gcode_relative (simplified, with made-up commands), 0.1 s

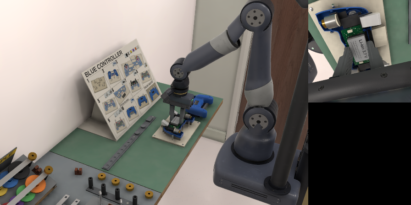R 372 28 55, 1 0 -100, 100 1 1, 30. Base. Camera -60 1180 858, 36 -78 -51, -90 -44 4

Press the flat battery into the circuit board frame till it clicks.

G91 G1 X0.0 Y0.0 Z0.0 A-0.1 B0.2 C-0.2 S19.8
